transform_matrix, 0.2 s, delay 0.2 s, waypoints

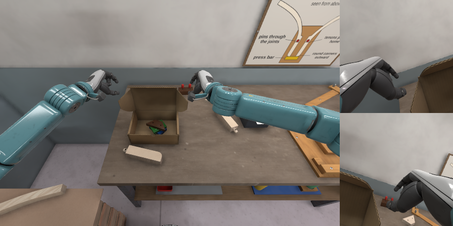R 626 -88 1004, 50 38 -78, 87 -18 47, 20, tips 16 22 125, 15 72 125, 7 43 74. L 629 225 1004, 49 -39 -78, -87 -16 -47, 21, tips 15 -22 125, 15 -72 125, 7 -43 74. Base. Head 0 48. Camera 139 0 1384, 67 0 -74, 0 -100 0
right matrix: -0.036 0.866 0.498 0.626 0.906 -0.181 0.381 -0.088 0.421 0.466 -0.779 1.004; gripper: 0.020; thumb: 0.016 0.022 0.125; index: 0.015 0.072 0.125; middle: 0.007 0.043 0.074
left matrix: -0.058 -0.869 0.492 0.629 -0.905 -0.162 -0.394 0.225 0.422 -0.468 -0.776 1.004; gripper: 0.021; thumb: 0.015 -0.022 0.125; index: 0.015 -0.072 0.125; middle: 0.007 -0.043 0.074
base: 0.000 0.000 0.000
head: 0.003 0.838

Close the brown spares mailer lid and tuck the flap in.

right matrix: -0.228 0.880 0.417 0.633 0.943 0.093 0.318 -0.073 0.241 0.466 -0.851 0.989; thumb: 0.015 0.022 0.125; index: 0.015 0.072 0.126; middle: 0.007 0.043 0.075
left matrix: -0.250 -0.879 0.407 0.636 -0.937 0.115 -0.329 0.210 0.242 -0.464 -0.852 0.989; index: 0.016 -0.072 0.125; middle: 0.007 -0.043 0.073
head: 0.006 0.843
